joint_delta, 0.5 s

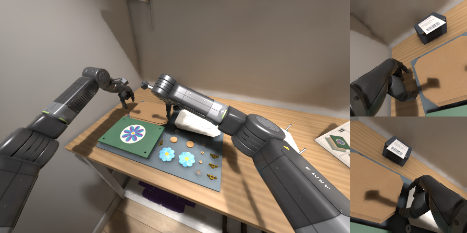R joints 94 3 -72 70 39 -99 84, 646 14 60, 4 6 -100, 90 -45 1, 40, tips 15 9 125, 15 84 125, 6 44 75, -10 40 66, -22 39 59. L joints 90 32 -57 57 66 -69 8, 731 259 60, -1 -8 -100, -98 21 -1, 38, tips 15 -11 125, 15 -85 126, 6 -44 74, -10 -40 66, -21 -39 59. Torso joints 166. Base. Head 0 30. Camera 182 2 433, 76 0 -65, 0 -100 0

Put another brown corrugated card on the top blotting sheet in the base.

R476506490505485519505499t500500500i500500500m500500500r500500500l500500500 L483508475510505535512501t501501500i500500499m500500501r500500501l500500501 T499 B500500500
